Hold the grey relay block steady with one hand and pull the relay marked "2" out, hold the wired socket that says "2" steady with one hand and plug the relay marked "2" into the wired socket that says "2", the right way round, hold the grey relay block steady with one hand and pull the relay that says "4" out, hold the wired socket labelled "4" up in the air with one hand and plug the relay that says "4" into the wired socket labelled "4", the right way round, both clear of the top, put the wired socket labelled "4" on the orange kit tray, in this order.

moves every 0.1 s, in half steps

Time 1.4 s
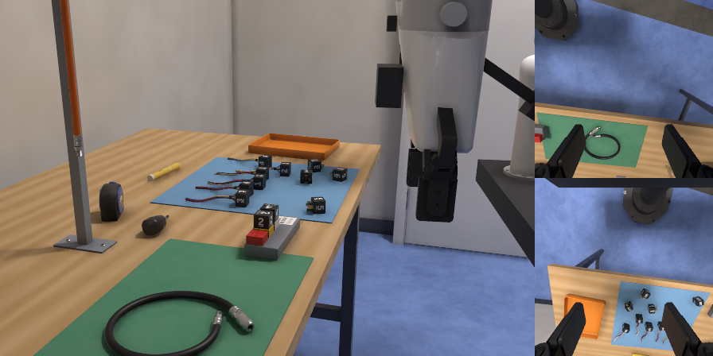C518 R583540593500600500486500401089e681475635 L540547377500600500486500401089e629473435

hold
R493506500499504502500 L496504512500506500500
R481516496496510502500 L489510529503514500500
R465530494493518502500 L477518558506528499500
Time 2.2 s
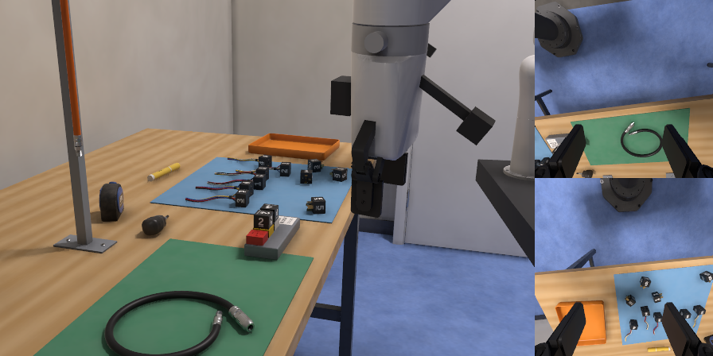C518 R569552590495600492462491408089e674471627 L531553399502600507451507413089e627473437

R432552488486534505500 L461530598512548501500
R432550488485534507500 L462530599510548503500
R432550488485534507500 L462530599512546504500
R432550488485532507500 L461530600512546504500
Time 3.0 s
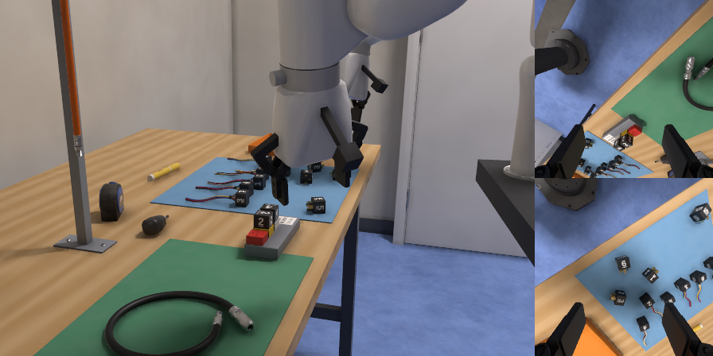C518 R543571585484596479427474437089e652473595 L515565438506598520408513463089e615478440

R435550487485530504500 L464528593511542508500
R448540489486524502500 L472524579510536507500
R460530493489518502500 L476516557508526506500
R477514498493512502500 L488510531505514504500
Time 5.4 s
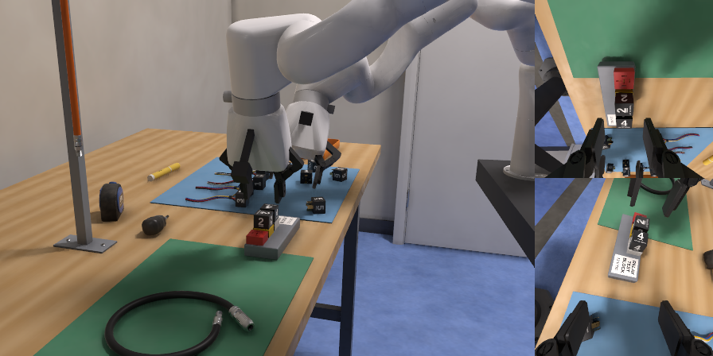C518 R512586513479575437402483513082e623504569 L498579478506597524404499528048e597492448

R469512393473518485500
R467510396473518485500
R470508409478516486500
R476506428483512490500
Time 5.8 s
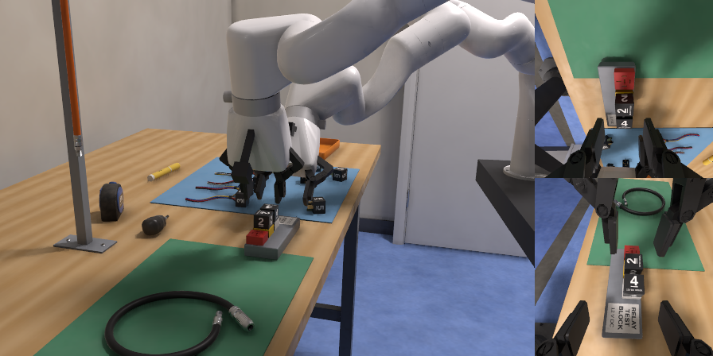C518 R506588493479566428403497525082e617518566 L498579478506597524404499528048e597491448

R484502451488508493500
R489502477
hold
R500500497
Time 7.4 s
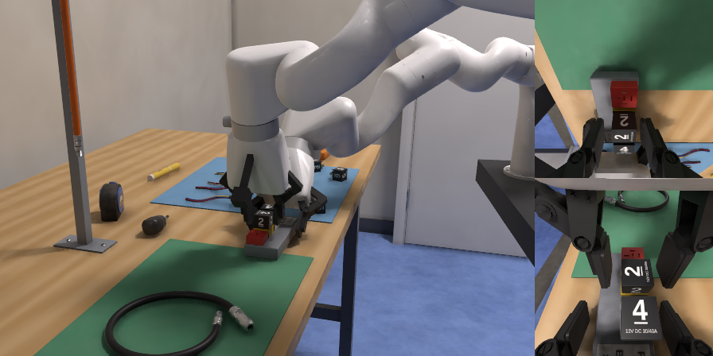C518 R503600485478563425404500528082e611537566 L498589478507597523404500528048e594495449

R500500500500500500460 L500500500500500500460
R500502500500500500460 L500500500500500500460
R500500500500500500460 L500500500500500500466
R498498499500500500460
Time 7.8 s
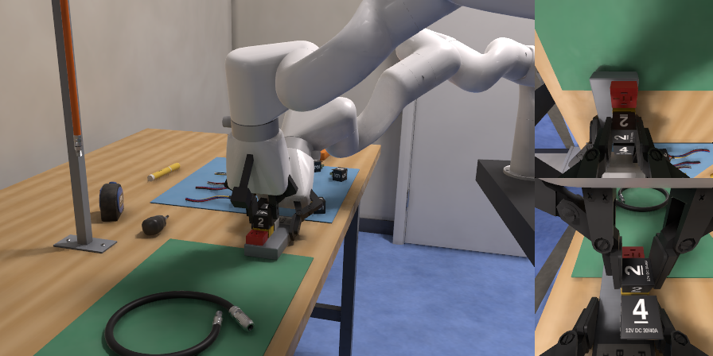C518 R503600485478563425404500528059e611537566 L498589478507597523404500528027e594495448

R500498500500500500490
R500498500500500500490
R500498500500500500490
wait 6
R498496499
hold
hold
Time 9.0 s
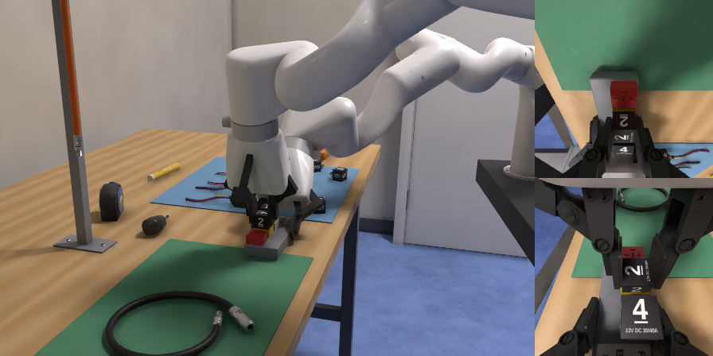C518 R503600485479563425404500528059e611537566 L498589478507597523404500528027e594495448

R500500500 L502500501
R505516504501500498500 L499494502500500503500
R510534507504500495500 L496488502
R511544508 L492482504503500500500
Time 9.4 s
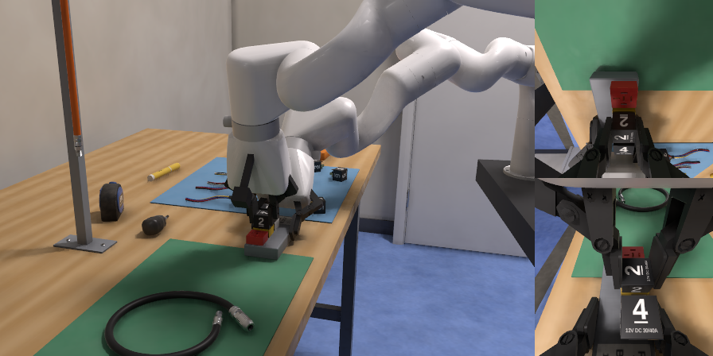C518 R503600485479563425404500528059e611537566 L498589478507597523404500528027e594494449

R511550508505500494500 L489476505504500498500
R513552509 L491474506501500508500
R513552509506500495500 L492474507497500518500
R514552508 L492474504501500506500
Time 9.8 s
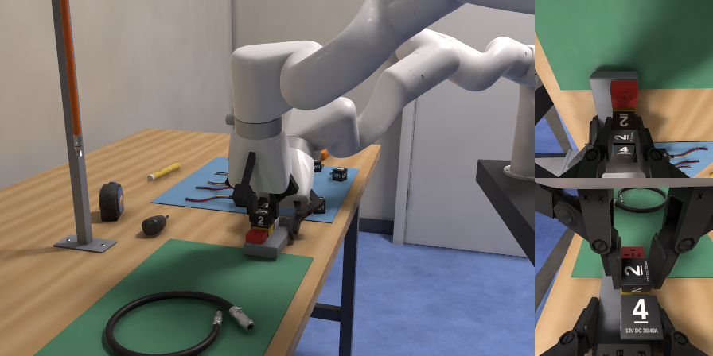C518 R503600485478562425404499528060e611536566 L498589479504597522404498528027e595493449

L487476501508500489500
L490476500504500498500
L495476504497500518500
L494474505497500510500
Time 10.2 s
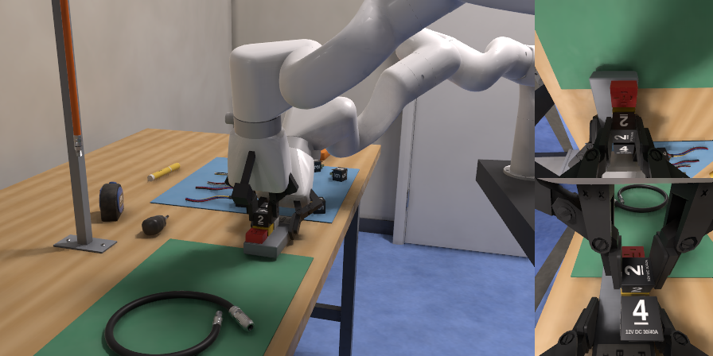C518 R503600485478563425404499528060e611536566 L498589479504597522404498528027e595494449

L487476501507500490500
L490478500504500498500
L496476502497500518500
L495476504500500510500
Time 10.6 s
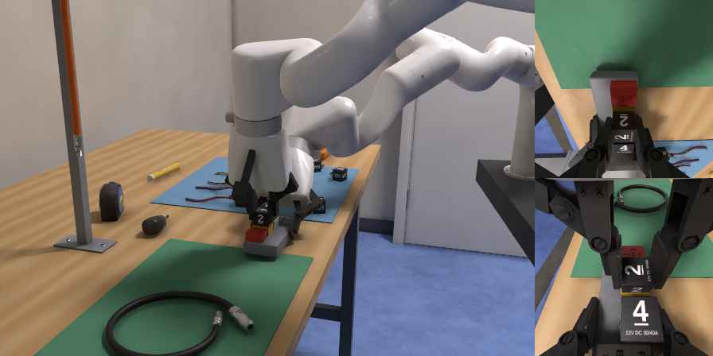C518 R503599486478562425404499528060e611536566 L498588479502598521404496529027e595493449

L488478499508500489500
L491480498505498496500
L496478502497498518500
L495476504498500509500
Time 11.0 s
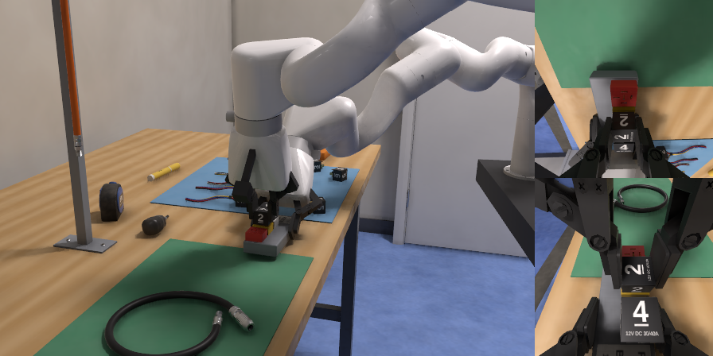C518 R503599486478562425404499528060e611536566 L498588479502598522404496528027e595493449

L488480499507500488500
L491480498505500496500
L496478502497500518500
L495476504498500509500
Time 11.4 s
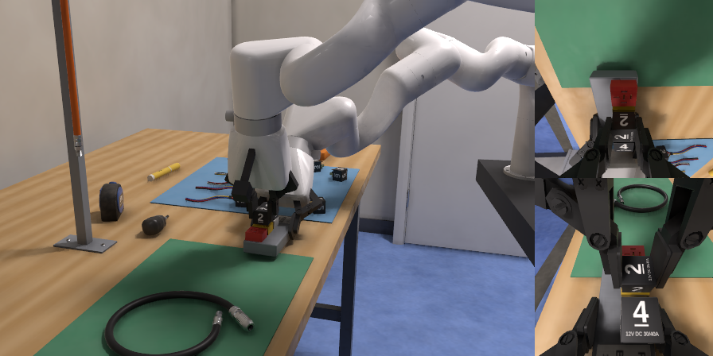C518 R503600486478563425404499528060e611536566 L498588479504597522404497528027e595493449

L488480499507500490500
L491480498505498496500
L497478500497498518500
L493476502498500509500
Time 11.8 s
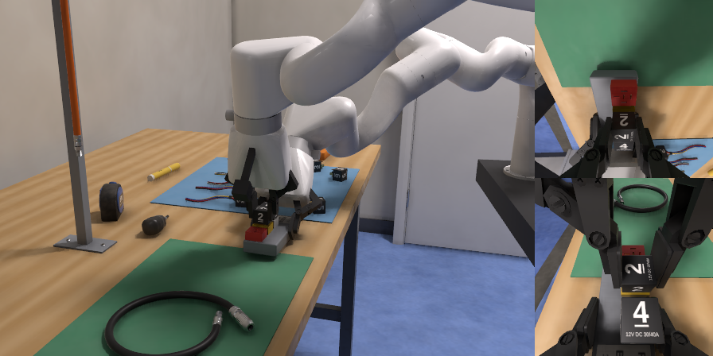C518 R503600486478563425404499528060e611536566 L498587479504597522404497528027e595493449

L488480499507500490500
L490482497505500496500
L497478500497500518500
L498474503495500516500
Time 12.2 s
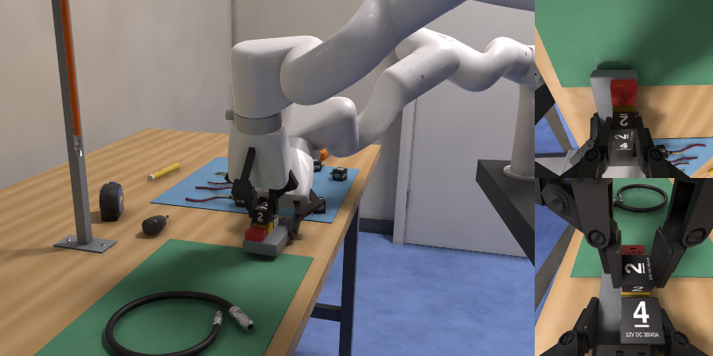C518 R503600486478563425404499528060e611536566 L498587479504597522404497528027e596493449

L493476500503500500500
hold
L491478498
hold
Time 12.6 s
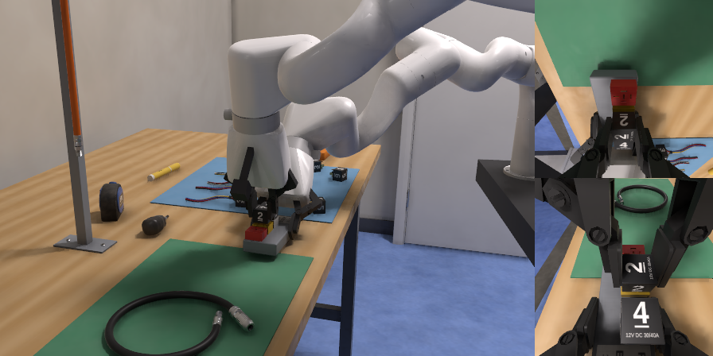C518 R503599485478562425404499528060e611536566 L498587479505597523404498528027e595493449

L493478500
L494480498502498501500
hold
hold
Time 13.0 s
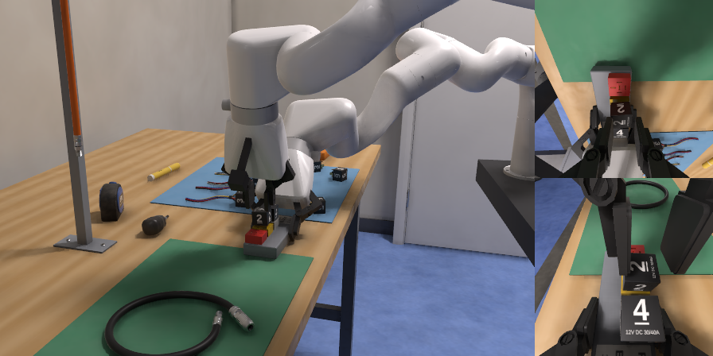C518 R503601486478564426404500529060e611537566 L497584479504597524404497528022e596493449

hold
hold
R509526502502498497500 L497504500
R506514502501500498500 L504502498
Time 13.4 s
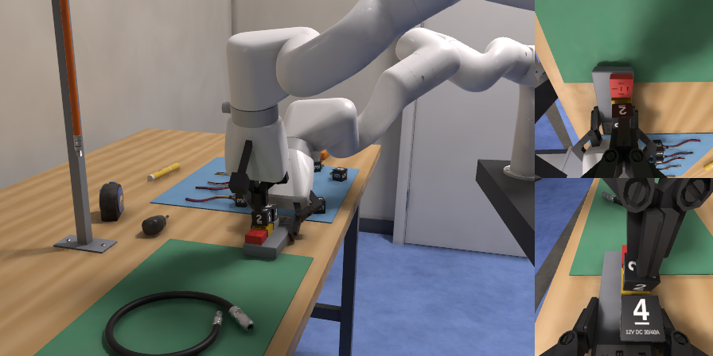C518 R503601486478564426404500529060e611537566 L497584479505597524404498528000e595493449

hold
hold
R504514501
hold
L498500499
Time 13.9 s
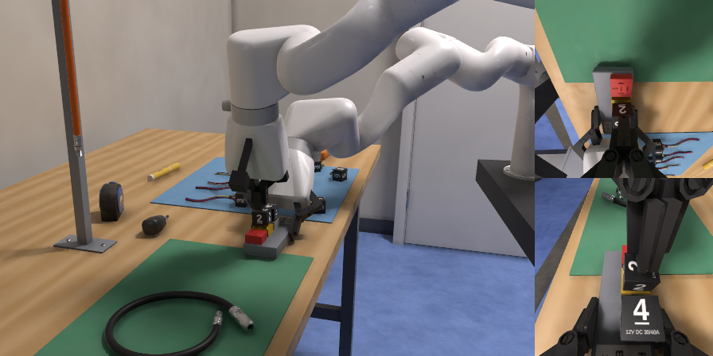C518 R503601486478564426404500529060e612536566 L497583479504597524404497528000e596493449

hold
R500500500500500500500 L500500500
hold
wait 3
L500500500500500500540
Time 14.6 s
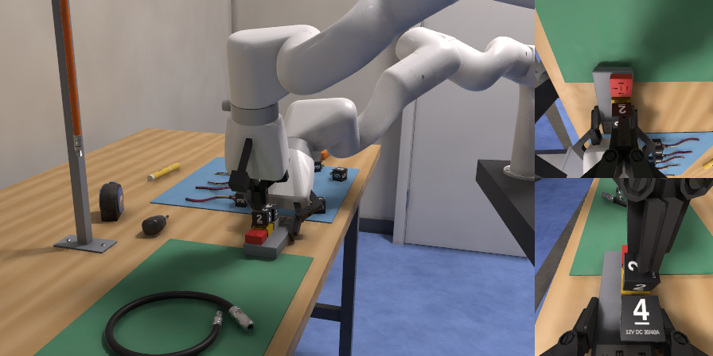C518 R503601486478564426404500529060e612536566 L497583479504597524404497528000e596493449

L500500500500500500540
L500500500500500500540
L500500500500500500530
hold
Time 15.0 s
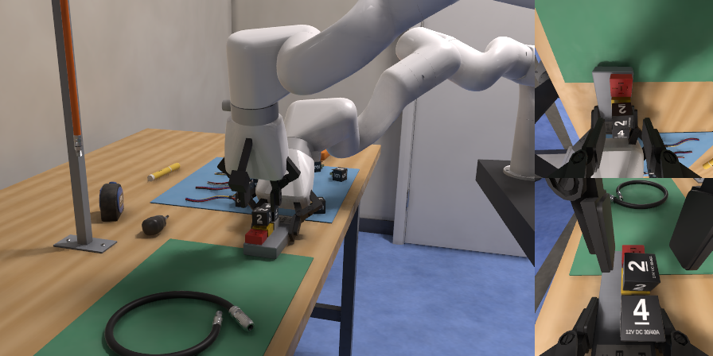C518 R503601486478564426404500529060e612536566 L497583479504597524404497528046e596493449

hold
hold
L503510502500502497500
L508522506498504496500
L510532507499504494500
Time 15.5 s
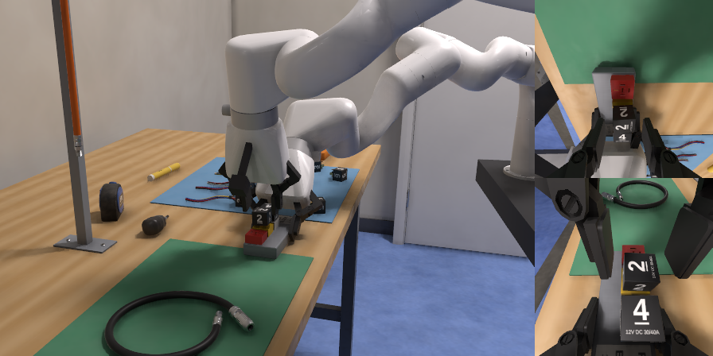C518 R503601486478564426404500529060e612536566 L498586479507597523404500529046e595494449

L506530505
L500520500
hold
hold
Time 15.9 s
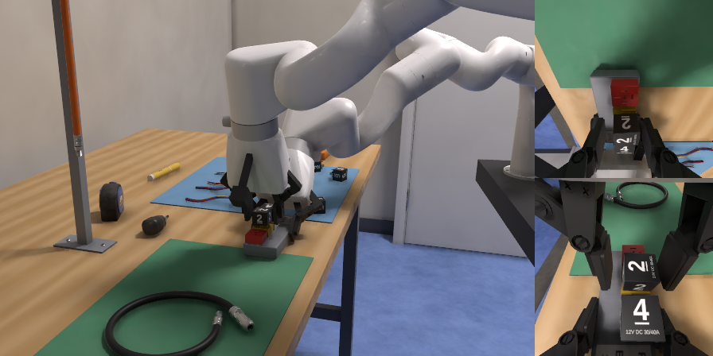C518 R503601486478564426404500529060e612536566 L498589480508597523405500530046e593495450

L500498500500500500460
L500500500500500500460
L500500500500500500460
L500500500500500500462
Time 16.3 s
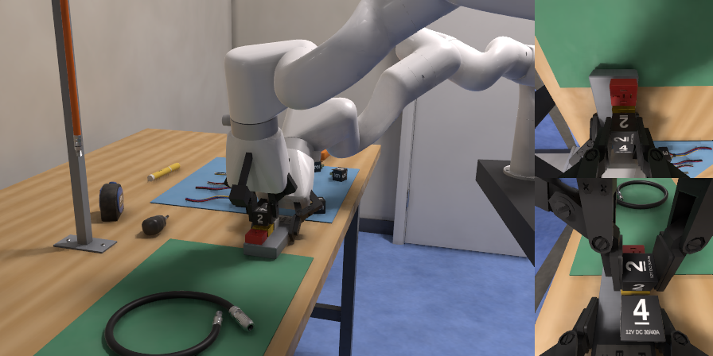C518 R503601486478564426404500529060e612536566 L498589480507597523405500530027e594495450

hold
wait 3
R505518504501500498500 L499496502500500503500
R508534506502500497500 L496490502
R511546508505500494500 L490486503504500495500
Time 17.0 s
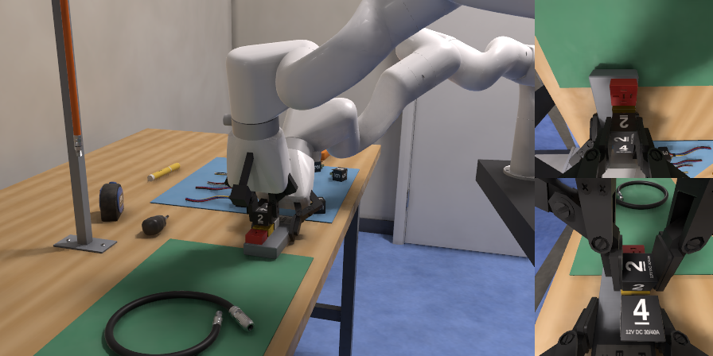C518 R503601486478563426404500529060e612536566 L498589480507597523404499530027e594495450

R513554509 L488480503506502492500
R515556511 L492478504500502507500
L496478505495500524500
L492478504500500510500
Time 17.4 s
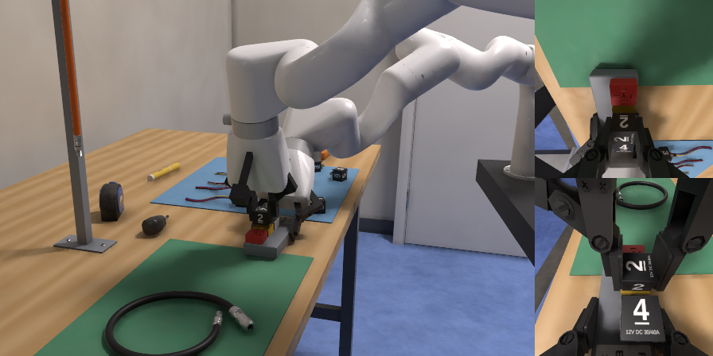C518 R503601486477563426404500529060e612536566 L498589480505597522405498530027e595494450

L487478501508500489500
L487478501504500498500
L493478502496500519500
R514556508 L492480501497500510500
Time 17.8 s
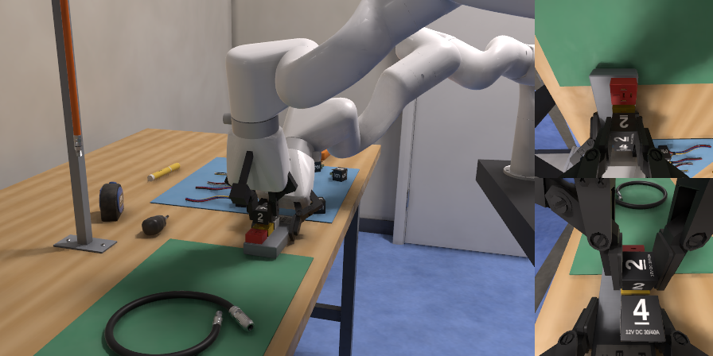C518 R503601486477563426404500529060e612536566 L498588480504597523405497530027e595494450

L488480499507500488500
L495494496505500486500
L508512496500500497500
L503502502497500508500
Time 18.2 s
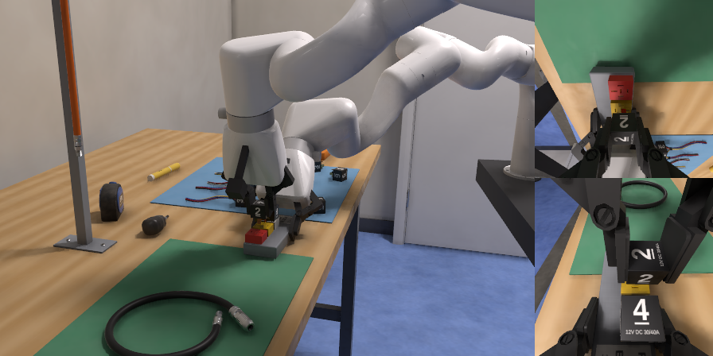C518 R503601486477563426404500529060e612536566 L497586480508597525405500530027e593495449

L500498500498500506500
hold
hold
hold
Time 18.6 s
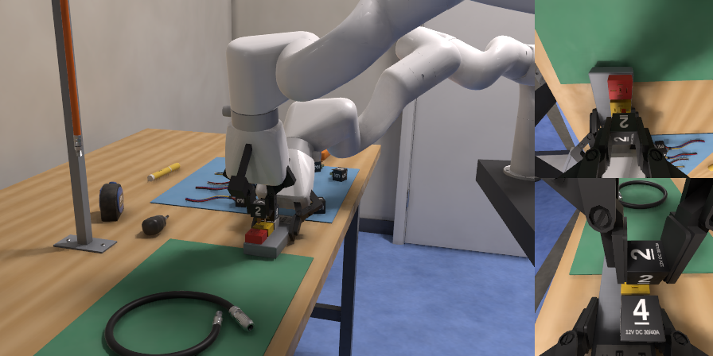C518 R503601486477563426404500529060e612536566 L497585480505597524405497530027e595494450

R509536504504500495500 L500496500
R505520504502500497529 L498492499
R502510501501500498500 L498488496
R499502502 L498486496
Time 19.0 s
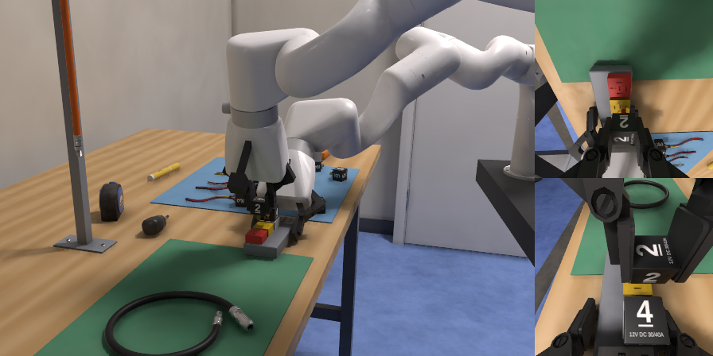C518 R504601486478564426404500529075e612536566 L497584480505597524405497530027e595493450

R494494505500502500500 L498486496
R499484502499500502500 L498484496
R507474508 L498484496
R510464530 L499486494
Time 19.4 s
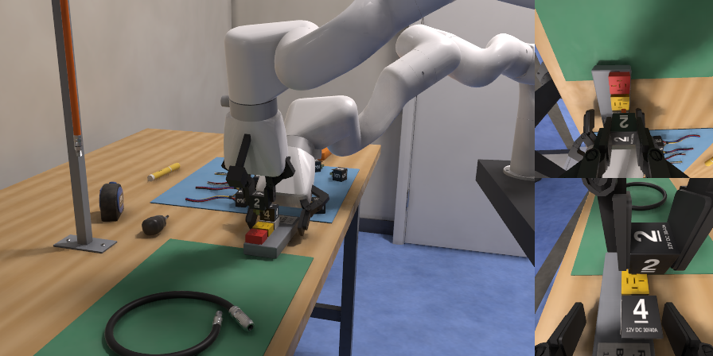C518 R504599487477564426404500529089e612533566 L497581479505597524405498530027e596493449

R514436552502500501500 L500484497
R520424564503496502500 L500484497
R518438573512486507500e525418516 L500484497
R510464577522478514500 L498484499
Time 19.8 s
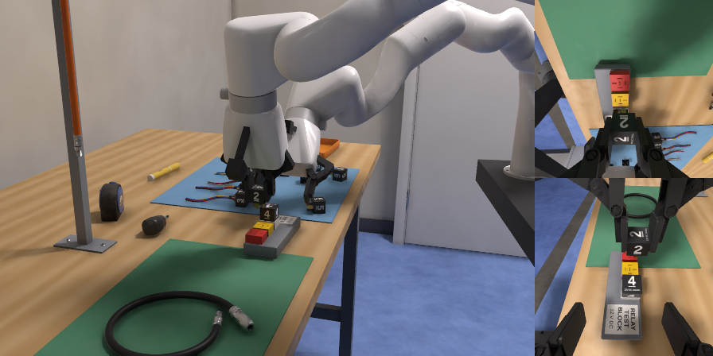C518 R506586499477565427404496527089e616515569 L497578479505597524405498530027e596492449

R506482576528472516500 L500482500
R506486574529470518500 L501480506503498500500
R502488576529470518500 L505474514506496499500
R503494574527470517460 L506466522508496499500
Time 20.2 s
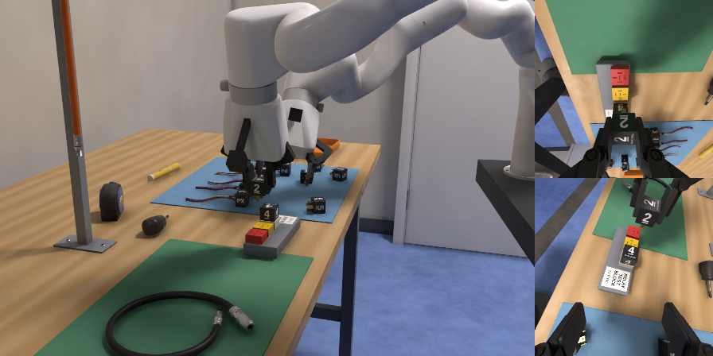C518 R507583514481575436402480506089e618508572 L497574480505597525404497529027e597491449

R501494573528468516460 L509456532510494500500
R501494573528468516460 L513450539513494499500
R501496573527468515466 L516446546516492499500
R502498571525468513500e501492506 L516446549516492499500
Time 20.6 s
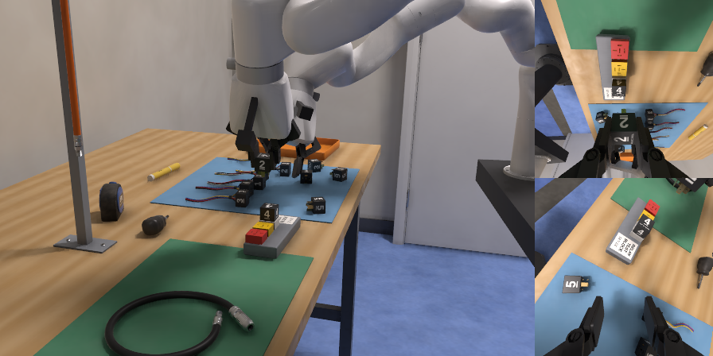C518 R508582528485583447406471481045e619505574 L499565487504594533403495524027e601488449

R500500574526466512500 L516450549517490497500
R504502572526466512500 L517450552517492497500
R502504571526464509500 L515450553517492497500
R501502573524464508500 L517452555517490497500
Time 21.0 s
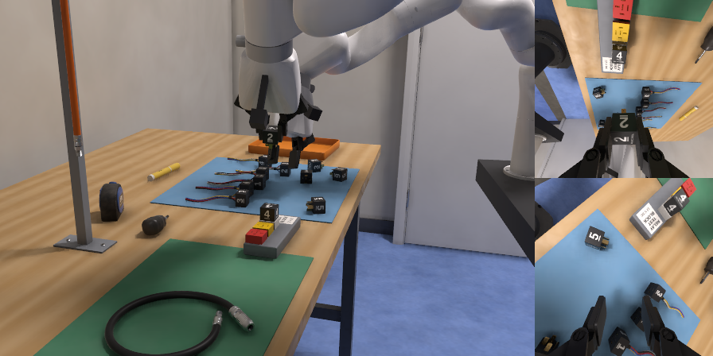C518 R508582542488590459417469454045e619503576 L502555497503590544402494518027e604485449

R500506574524464508500 L517456557520490497500
R502508571522464507500 L519458559520490497500
R502508571524464505500e494506505 L519460559520490497500
R501510573522464504500 L519464561521490495500
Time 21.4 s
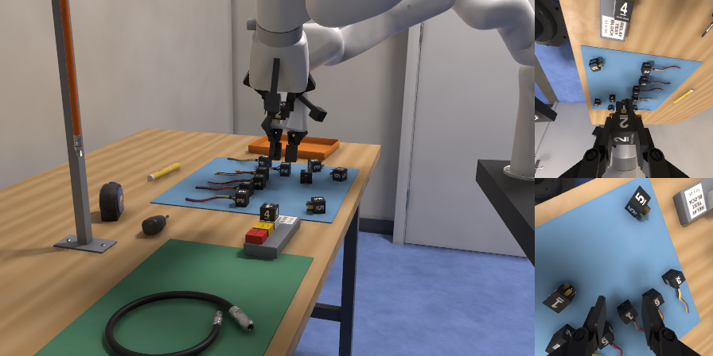C518 R508584557493596472433474431045e617504578 L506546508501584555401494510027e608482450

R504512570523462502500 L521472565521490495500
R501514573522462501500 L521476565522490497500
R501516573522462501500 L521480565522490497500
R501516573522462501500 L521484565522490494500
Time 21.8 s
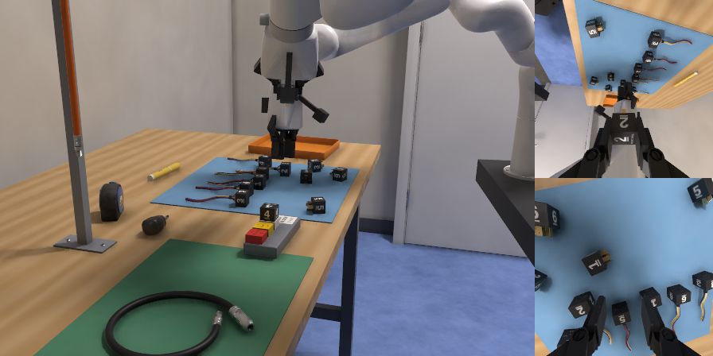C518 R509586571497599485454485413045e615505580 L510541521499575567400497502027e612480450

R502516568521462498500 L517488557519492494500
R503516564520464497500 L516492546517494497500
R501514553516472499500 L511498533511494498500
R501510536511480498500 L508498523508496499500
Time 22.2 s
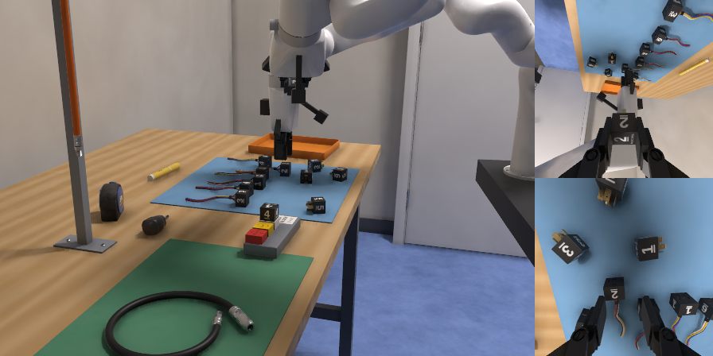C518 R509590584500600497476497403045e614506582 L513540531498567574400500497027e613479451

R501504518e498498509 L503496512
R498502509503498500500
R500500500
L498498499
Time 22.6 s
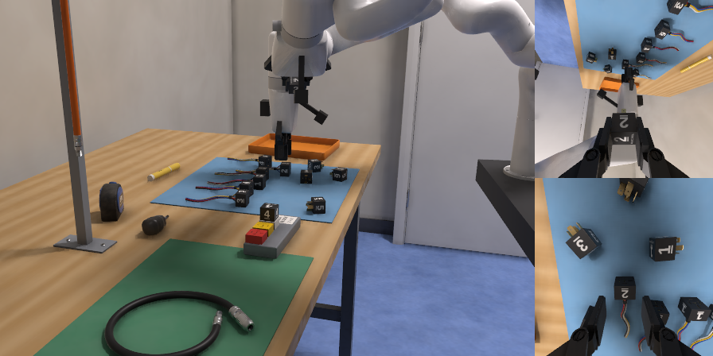C518 R509590586500600500480500402045e613506583 L514539533497565576400500497027e614479452

hold
hold
L500500500
R500502500
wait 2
R500518500500498500500
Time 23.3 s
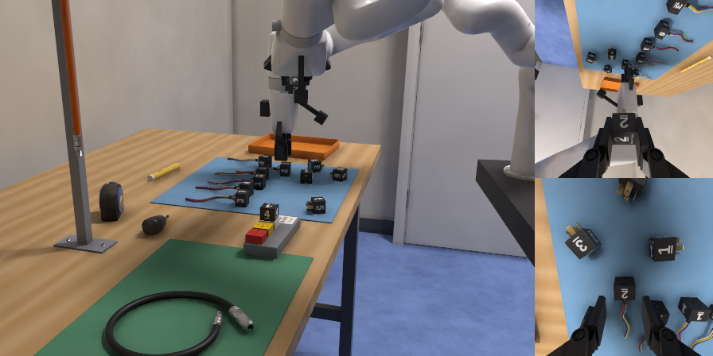C518 R509590586500600500480500402045e613506583 L514539533497565576400500497027e614479452

R500536500
R500548500e491512506
R500544500
R499530502
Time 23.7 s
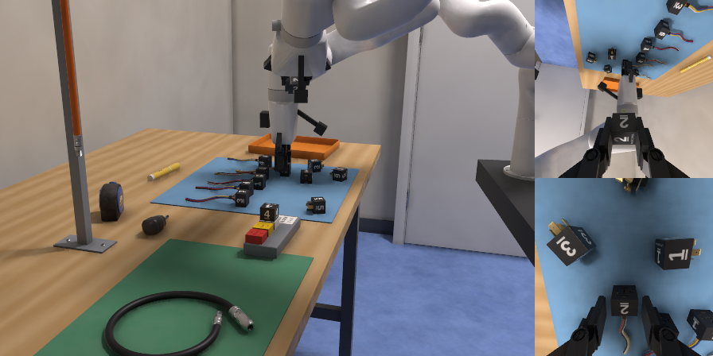C518 R509597586500600500481500402045e612508584 L514539533497565576400500497027e614479452

R501528498
R500516500
hold
hold
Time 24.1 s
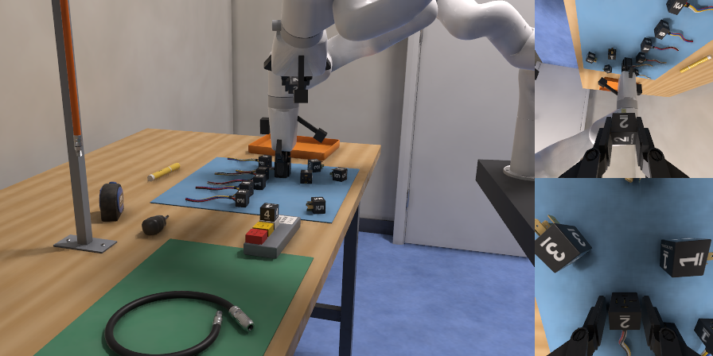C518 R509601586500600500481500402045e611509584 L514539533497565576400500497027e614479452

R500502500500500500460
R500500500500500500490
R500502500500500500490
R500504500500500500490
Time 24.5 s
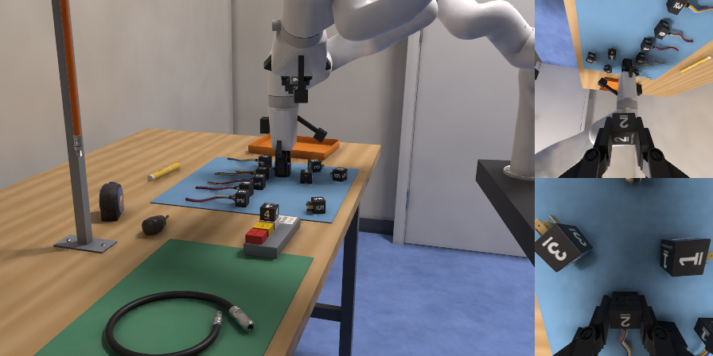C518 R509601586500600500481500402034e611509584 L514539533497565576400500497027e614479452

R500502500500500500466
hold
hold
hold
R500480500
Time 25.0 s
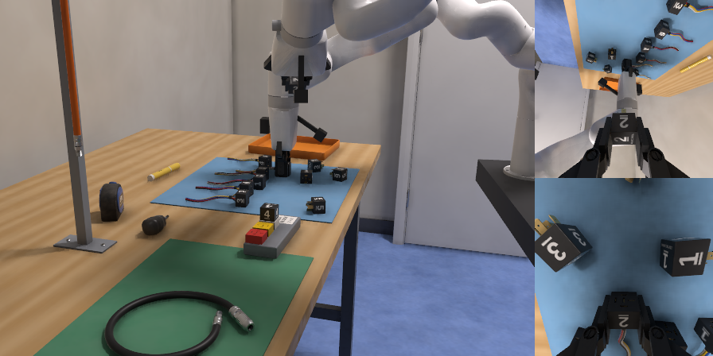C518 R509601586500600500481500402029e611509584 L514539533497565576400500497027e614479452

R501454498498502499500
R500426493494510495500
R502422487487520491500
R507444483483526485500
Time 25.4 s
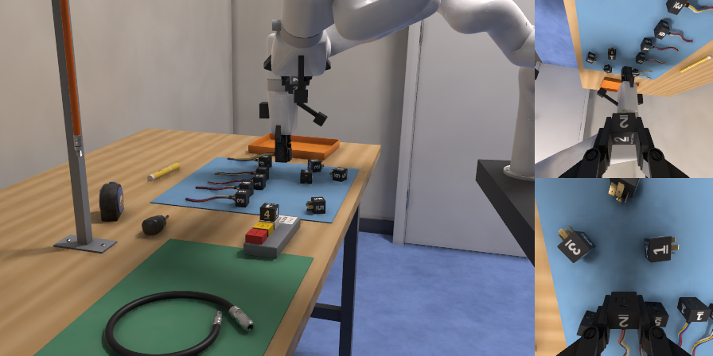C518 R509590585503600496475497403029e612506586 L514539533497565576400500497027e614479452

R507462478480530483500
R507476478480532480500
R505480479479532482500
R507478478479532482500
